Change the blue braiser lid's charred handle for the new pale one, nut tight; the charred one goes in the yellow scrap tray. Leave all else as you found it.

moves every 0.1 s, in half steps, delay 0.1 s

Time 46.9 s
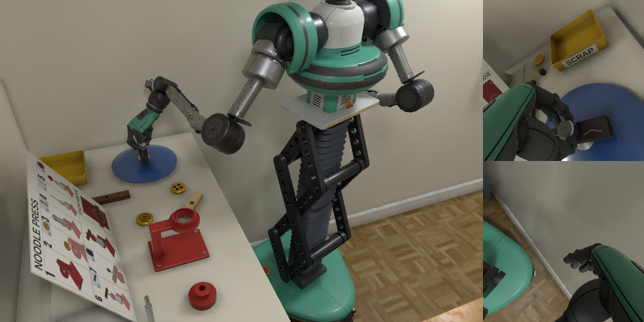C536 R587724600527590466443543570096t515488623i521606624m504606625r487607622l472604602e642643540 L412686532499600501571500570019t516470624i525436626m505436624r489457556l478458551e483646485

L500498500499476499500
hold
hold
Lt503482494i498510497m499508497
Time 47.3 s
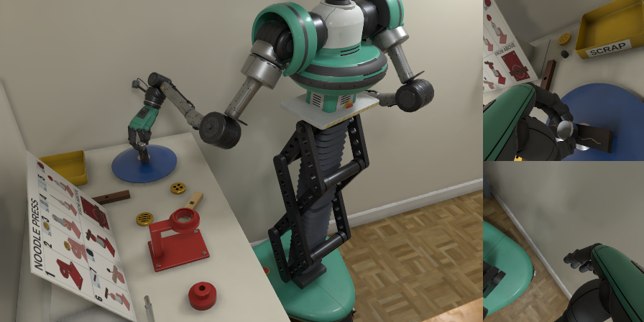C536 R587724600527590466443543570096t515488623i521606624m504606625r487607622l472604602e642643540 L412686532500600500557500582019t514470624i524436626m506435625r489457556l478458551e483647489

Lt501494498i499504499m500503499
L500498500501506499500t500501500i500499500m500499500
L501498499501518499500t500501500i500499500
L501498499500536500500t500501500i500498500m500498500
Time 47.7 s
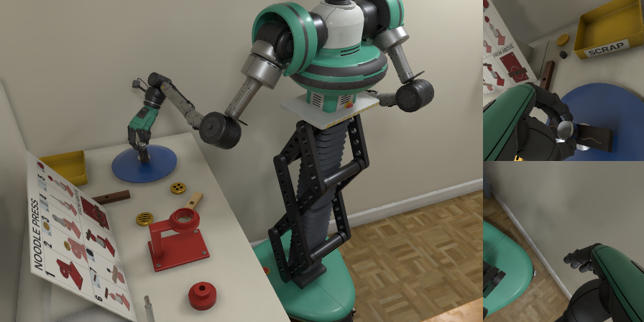C536 R587724600527590466443543570096t515488623i521606624m504606625r487607622l472604602e642643540 L412686532500600500562499579023t514472624i525434626m506434625r489457556l478458551e483646487

L501500499500566500500t500502500i500498500m500498500
L500500497500592500500t500506500i500494500m500494500r500501501l500501501
L501500496503604500500t500507500m500494500r501503503l500501504
L501500496503608500500t501505500m500496500r500502506l500501503
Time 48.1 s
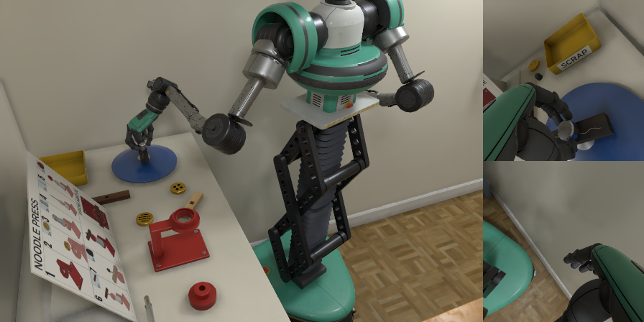C536 R587724600527590466443543570096t515488623i521606624m504606625r487607622l472604602e642643540 L412686532501600500595499531033t514477624i525429626m506429625r490459557l478459552e487639471

L500500497503610500500i499499499r500501504l501501506
L500498497501608501500r500500503l501501504
L500498497501606501500i499500500r500500502l501501504
L499498499503604500500r500500502
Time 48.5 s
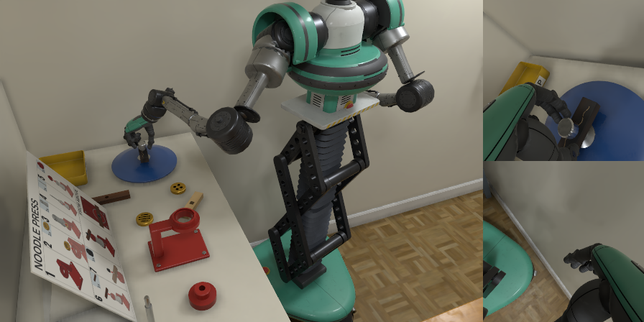C536 R587724600527590466443543570096t515488623i521606624m504606625r487607622l472604602e642643540 L413686532501600498589498455036t515479624i524428625m506428625r490460562l479461558e489625457

L497498497503602500500r500500502
L494496497504600501500r500500502l500500501
L494498497504600501500r500500502
L496498502503602500500r500500502
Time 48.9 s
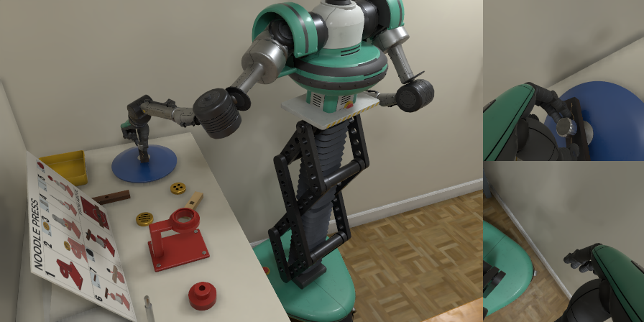C536 R587724600527590466443543570096t515488623i521606624m504606625r487607622l472604602e642643540 L413686532500600499545499411036t515479624i523428626m506428625r490460564l478461559e482614456

L497498503503600500500
L497496503503594500500
L499498501501592499500
L499498501501594499500
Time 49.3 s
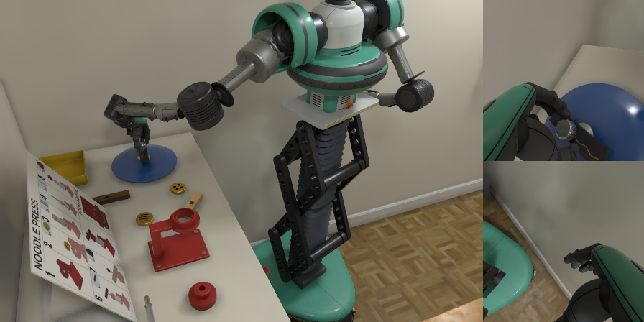C536 R587724600527590466443543570096t515488623i521606624m504606625r487607622l472604602e642643540 L412686532500600499476499403036t515479624i523428626m506428625r490460566l478461559e472614465

L496498502501598501500
L499498504501604501500
L500498506500608500500
L499498507500604500500
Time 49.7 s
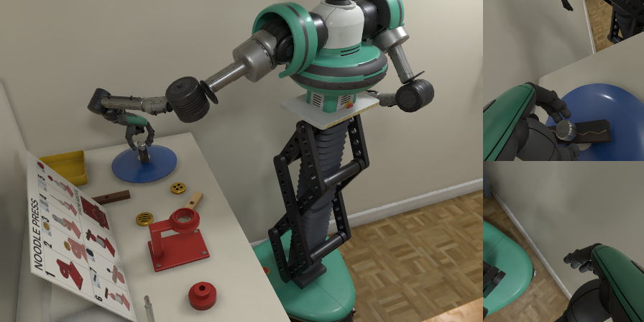C536 R587724600527590467443543570096t515488623i521606624m504606625r487607622l472604602e642643540 L412686532500600501413500451036t515479624i523428626m506428625r490460566l478461559e460620488

L499498504497566500500
L500500503497526500500
hold
hold
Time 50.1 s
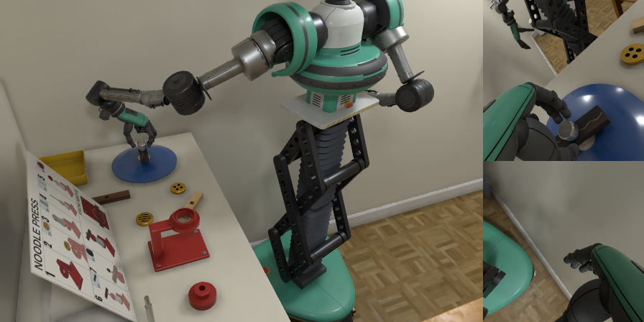C536 R587724600527590466443543570096t515488623i521606624m504606625r487607622l472604602e642643540 L411686532500600500402500478036t515479624i523428626m506428625r490460566l478461559e458621495

L500500500t500499501i500504500m500502501
Lt500493501i500509500m500508501
L500502503499498501500t500489500i500511499m500512500
Lt500489500i500506500m500506500
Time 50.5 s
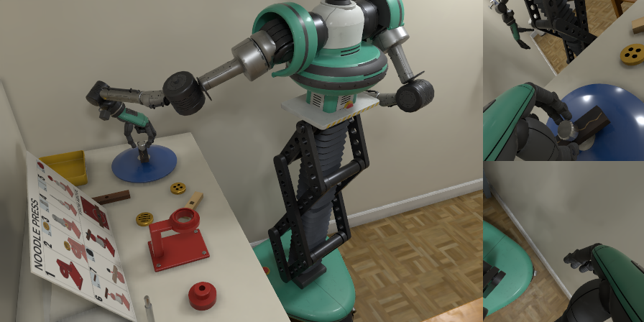C536 R587724600527590466443543570096t515488623i521606624m504606625r487607622l472604602e642643540 L411686532500600500402500478024t515473625i524434626m506434626r490460566l478461559e458621496

L500502500500494500500t500495500i500500499
L499502499500482500500t501495498i499504499m500504498
L499502499500464500500t502484495i498510497m500509496r500499498l501500498
L501502499500436500500t503475490i498515496m499514494r500500497
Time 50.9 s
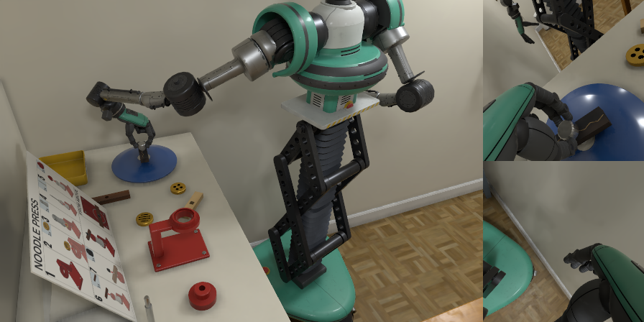C536 R587724600527590466443543570096t515488623i521606624m504606625r487607622l472604602e642643540 L412686532500600499405499469021t515471625i524434625m506435626r490460566l478461559e458621495

L501502496500410500500t503473490i498516495m499514494l501500497
L501500496500396500500m499514494r500500497
L497496500500392500500r500500497l501500497
L500498500500392500500t505473489
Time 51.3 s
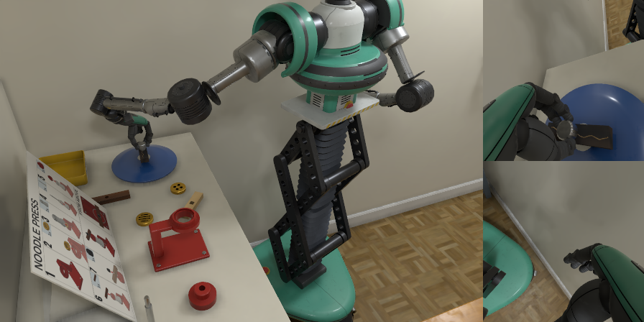C536 R587724600527590466443543570096t515488623i521606624m504606625r487607622l472604602e642643540 L412686532500600499442499418018t513470624i524437625m505437625r490460562l479461556e463619479

L501500496500392500500r500500497l500500498
L503500494500390500500l500500498
L501500493499390501500
L500500494499396501500t506474490i497515495r500499498l500499498
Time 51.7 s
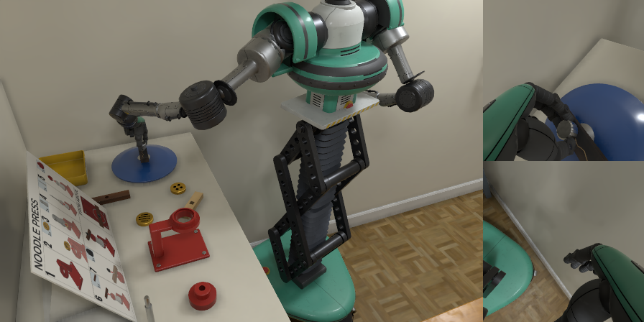C536 R587724600527590466443543570096t515488623i521606624m504606625r487607622l472604602e642643540 L412686533501600499515499401018t513469624i525436625m505436625r490460559l479461554e474612462

L501500496499402501500
L503500497500406500500
L503500500500406500500i497517494r499499499l500499499
L503500500497402500500
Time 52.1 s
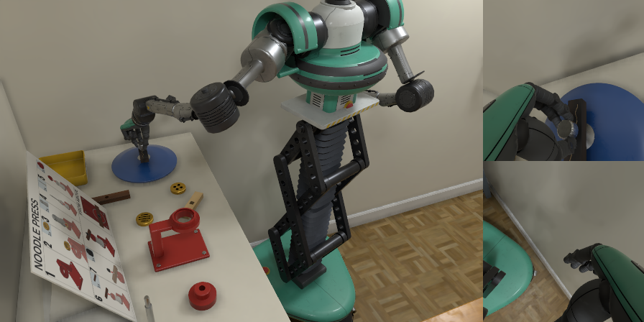C536 R587724600527590466443543570096t515488623i521606624m504606625r487607622l472604602e642643540 L412686533502600500575499434018t515469624i525436626m505437625r490459558l479460552e481610455

L501500501497398500500
L501500501497394500500r500499499l500499499
L500498503497392500500
L500498503497392500500
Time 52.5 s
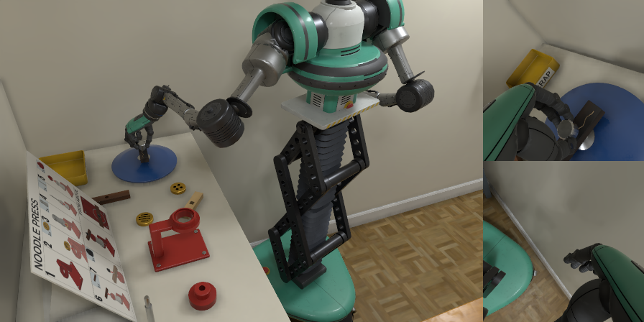C536 R587724600527590467443543570096t515488623i521606624m504606625r487607622l472604602e642643540 L412686533501600501599499511018t515470624i525436625m505437625r490458556l478458551e483627463

L499498504497394500500
L499498504496394499500
L500496506496402499500
L500496506497438500500
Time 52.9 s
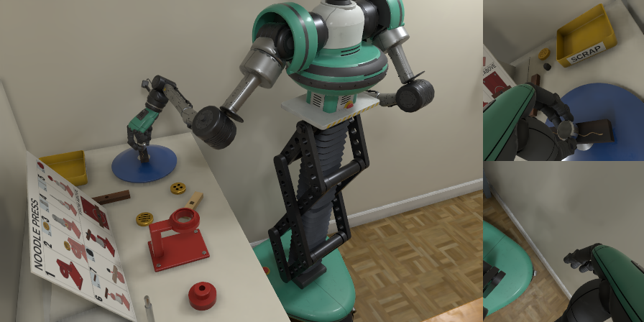C536 R587724600527590467443543570096t515488623i521606624m504606625r487607622l472604602e642643540 L412686532500600501565499576018t515470624i525437625m505437625r490458556l478458551e478639481

L500496506499476499500
hold
hold
L500498506500500500500
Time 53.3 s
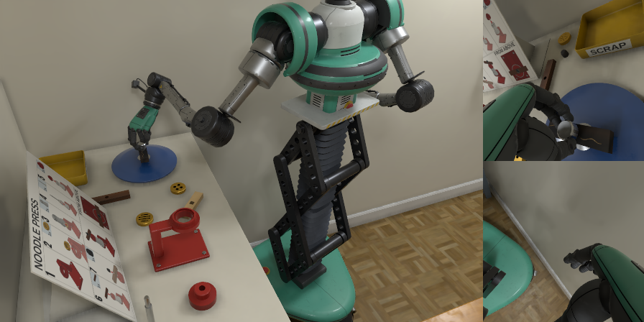C536 R587724599527590467443543570096t515488623i521606624m504606625r487607622l472604602e642643540 L412686532500600501557499582018t514470624i525437625m505437625r490458556l478458551e477641485

Le512518514
Le525534526
Le534540534
Le536538538
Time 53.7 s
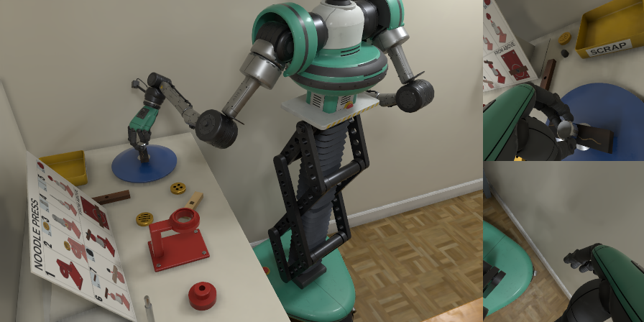C536 R587724599527590467443543570096t515488623i521606624m504606625r487607622l472604602e642643540 L412686532500600501557499582018t514470624i525437625m505437625r490458556l478458551e482646488

Le531532537
hold
hold
Lt506475491i496515495m500511495r500499500
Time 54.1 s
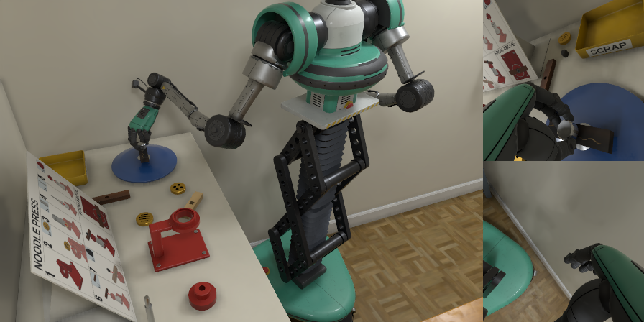C536 R587724600527590466443543570096t515488623i521606624m504606625r487607622l472604602e642643540 L412686532500600501556500583018t514470624i525437625m505437625r490458556l478458551e486650493

L500496506500502500500t503489497i498507498m500505498
L502496507500506500500t500501500i501500500m500499500r500501500
L500498506499516499500i501499500r500501500
L500498506499528499500t500502500i500499500m500499500
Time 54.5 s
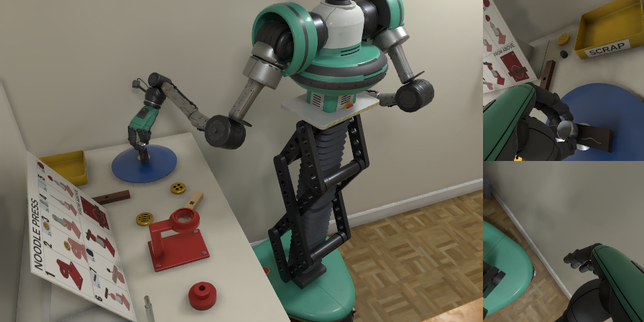C536 R587724600527590467443543570096t515488623i521606624m504606625r487607622l472604602e642643540 L412686532500600500560500580022t514472624i525435626m505435626r490458556l478458551e486650491

L500500503500556500500t500502500i500499500m500499500
L500500500501586501500t500504500i500497500m500497500
L501500499503604500500t500506500i499494499m501494499r500500503l500502504
L503500497501608499500m501494499r500501503l500501503
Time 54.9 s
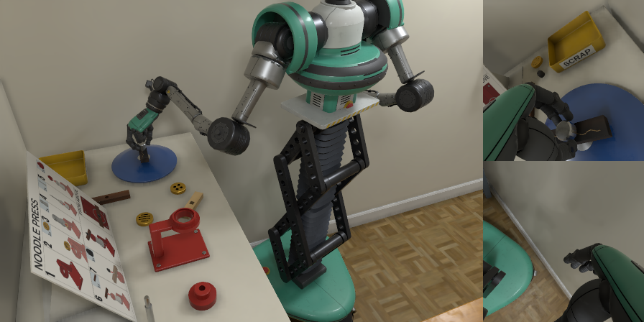C536 R587724600527590466443543570096t515488623i521606624m504606625r487607622l472604602e642643540 L412686533500600500589500545027t514474624i525432626m505432626r490458556l478458551e489647481

L503500497500608500500i499497500m501497500r500501507l501502506
L500500497501608501500t501501500l501500503
L500498497503608500500l500500503
L498498496503606500500r500500502l500500502
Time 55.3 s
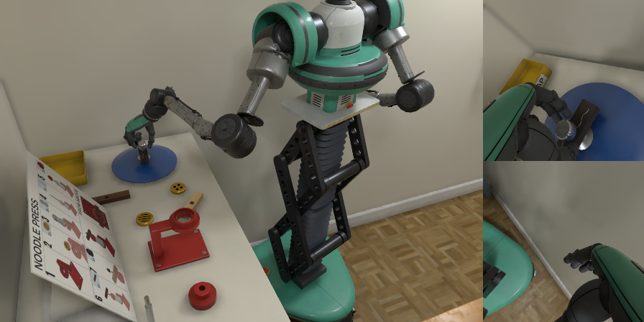C536 R587724600527590466443543570096t515488623i521606624m504606625r487607622l472604602e642643540 L413686533501600499591499460035t515478624i524428625m506428625r490459563l478460557e492631460

L496498496503604500500r500500502
L496500496503600500500r500500502
L494498497503598500500l500500501
L496498499503600500500
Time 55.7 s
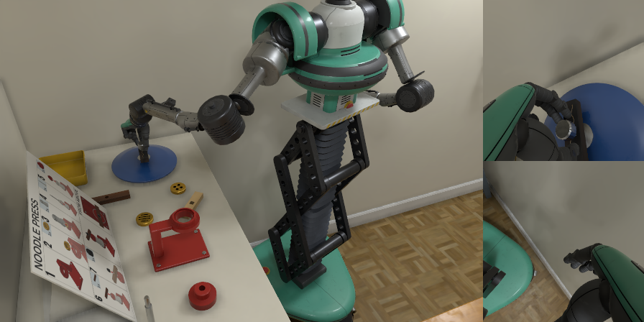C536 R587724600527590466443543570096t515488623i521606624m504606625r487607622l472604602e642643540 L413686533501600499541499409035t515478624i524428626m506428625r490459565l478460558e482618458

L499498501503598500500
L499498501503592500500l501501501
L499498501503584500500
L497498500501578501500
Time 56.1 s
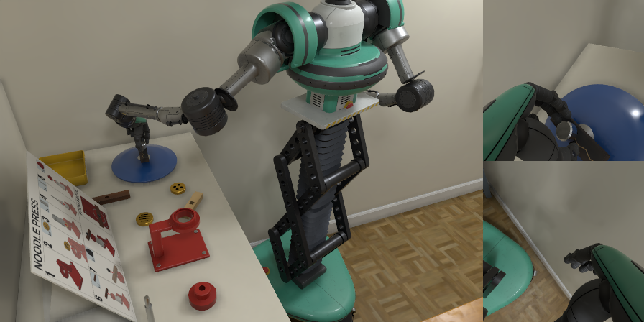C536 R587724600527590466443543570096t515488623i521606624m504606625r487607622l472604602e642643540 L412686533500600500476500403035t515478624i524428626m506428625r490459566l479461559e471618468

L499500501500576500500
L499500501500578500500
L499498504500580500500
L499498504500582500500
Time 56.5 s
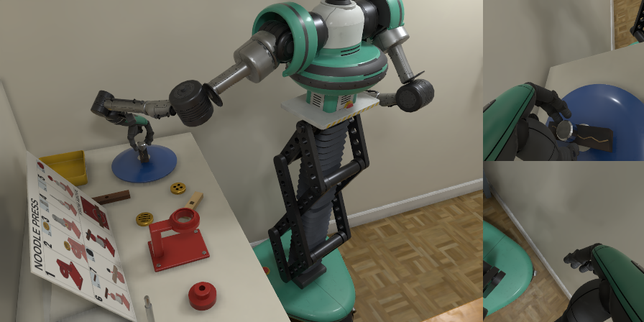C536 R587724600527590467443543570096t515488623i521606624m504606625r487607622l472604602e642643540 L412686532500600500433500425035t515478624i524428626m506428625r490459566l479461560e465619478

L499498504500580500500
L499498504500574500500
L499498504499556501500
L500500503499530501500
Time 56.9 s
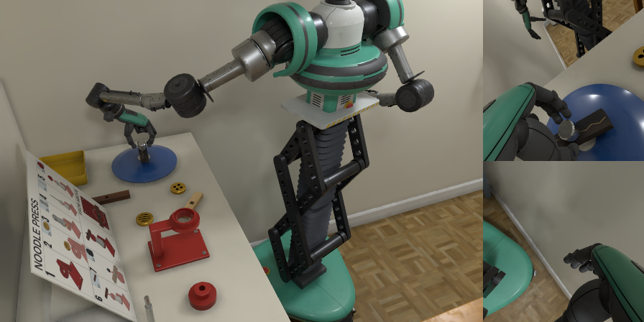C536 R587724600527590466443543570096t515488623i521606624m504606625r487607622l472604602e642643540 L412686533500600500404501471035t515478624i524428626m506428625r490459566l479461560e459621493

L500500500
hold
hold
L500500500500498500500t500496501i500506500m500505500
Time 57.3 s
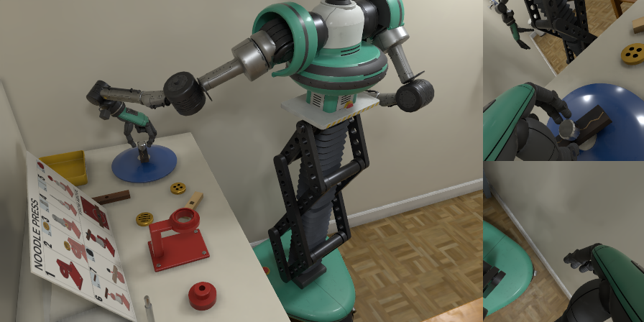C536 R587724600527590466443543570096t515488623i521606624m504606625r487607622l472604602e642643540 L411686533500600500402500479035t515478624i524428626m506428625r490459566l479461560e458621497

Lt500490501i500511500m500511500
L499500499500498500500t500497500i499502500m500502500
L500500497500498500500t501489497i499505498m500505498r500500498l500500498
L500500497500490500500t502482493i498509496m500507496r500500497
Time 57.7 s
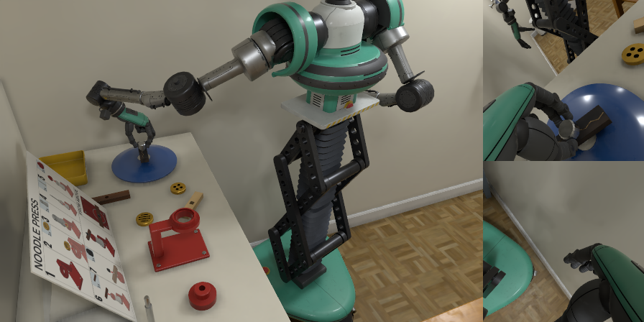C536 R587724600527590466443543570096t515488623i521606624m504606625r487607622l472604602e642643540 L411686532500600500403500477024t515472624i524433626m506434625r490459565l479461559e458621496

L499500499500476500500t502478492i499512496m500510495l501500497
L500498497500454500500t502478493i498512497m500510497r500500497l501499497
L503498497500424500500i498513497m500510497r500500497
L503498497500404500500t504478492i498513496m500511496l500500498
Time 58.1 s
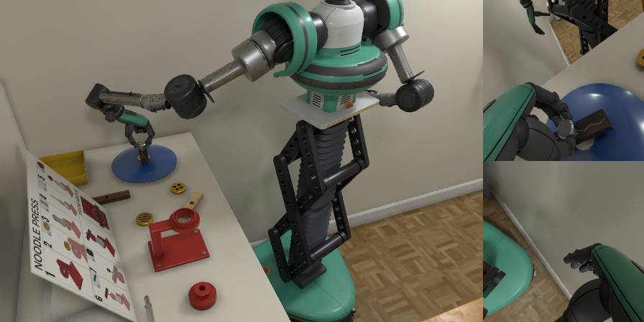C536 R587724600527590466443543570096t515488623i521606624m504606625r487607622l472604602e642643540 L411686532500600500411500455019t514469623i524434625m506435624r490460562l479461556e459622492

L501498496500396500500t505476491i498513496r500500497l500500498
L501496496500394500500m499511495l500500498
L503496497500394500500r500499497l500499498
L503496497500394500500
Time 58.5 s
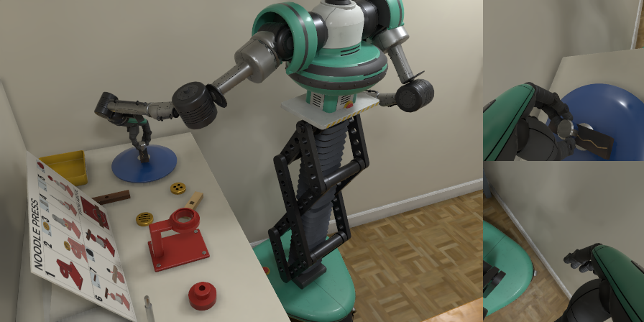C536 R587724600527590466443543570096t515488623i521606624m504606625r487607622l472604602e642643540 L412686532500600499465500406019t513469623i524435625m506436625r490460559l479460553e467618473

L503496497500394500500
L501498496499394501500t506476491r499499498l500499498
L501498499499398501500
L503496500499400501500
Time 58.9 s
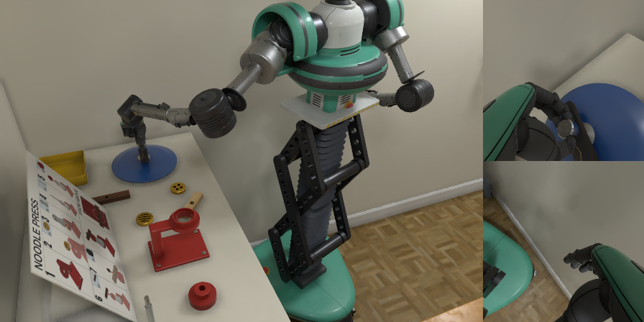C536 R587724600527590466443543570096t515488623i521606624m504606625r487607622l472604602e642643540 L412686533501600499546499411019t515469623i524434625m505436624r490458556l478459551e482615457

L503496500500402500500
L501496501500402500500i497515495r500499500l500499500
L502496504499400501500
L502496504499396501500
